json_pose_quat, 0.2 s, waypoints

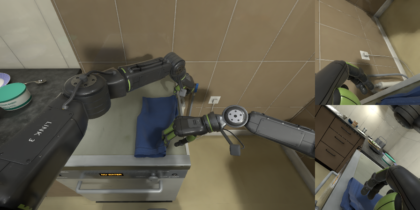R 358 -54 71, 0 44 -90, 0 90 44, 27, tips 15 26 124, 24 68 125, 6 68 125, -10 40 66, -21 39 60. L 624 -112 75, 32 25 -92, -27 95 16, 28, tips 15 -25 124, 24 -68 125, 6 -68 125, -10 -40 66, -21 -39 59. Base. Head 0 46. Camera 104 -3 531, 69 0 -72, 0 -100 0
{"right": {"position": [0.358, -0.054, 0.071], "rotation": [0.001, 0.003, -0.974, -0.225], "gripper": 0.027, "thumb": [0.015, 0.026, 0.124], "index": [0.024, 0.068, 0.125], "middle": [0.006, 0.068, 0.125], "ring": [-0.010, 0.040, 0.066], "little": [-0.021, 0.039, 0.060]}, "left": {"position": [0.624, -0.112, 0.075], "rotation": [0.176, -0.122, 0.971, 0.105], "gripper": 0.028, "thumb": [0.015, -0.025, 0.124], "index": [0.024, -0.068, 0.125], "middle": [0.006, -0.068, 0.125], "ring": [-0.010, -0.040, 0.066], "little": [-0.021, -0.039, 0.059]}, "base": [0.000, 0.000, 0.000], "head": [0.000, 0.801]}

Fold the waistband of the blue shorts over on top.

{"right": {"position": [0.359, -0.061, 0.081], "rotation": [0.005, -0.025, -0.979, -0.204], "ring": [-0.010, 0.040, 0.065]}, "left": {"position": [0.619, -0.097, 0.092], "rotation": [0.164, -0.155, 0.970, 0.085], "thumb": [0.014, -0.025, 0.124], "middle": [0.007, -0.068, 0.125], "ring": [-0.010, -0.041, 0.066], "little": [-0.022, -0.040, 0.059]}}
